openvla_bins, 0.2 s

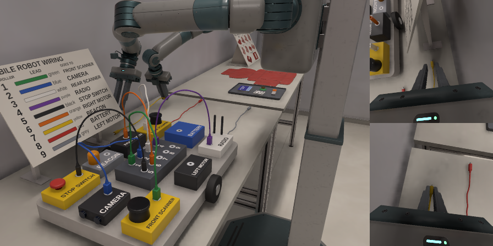R -106 -142 1619, 21 66 73, 90 17 -41, 12. L -281 -69 1268, -21 98 -5, -89 -17 42, 25. Base. Camera 542, 0 -92 -39

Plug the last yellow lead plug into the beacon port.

128 126 125 102 122 140 0 130 136 137 107 124 137 50 128 128 128
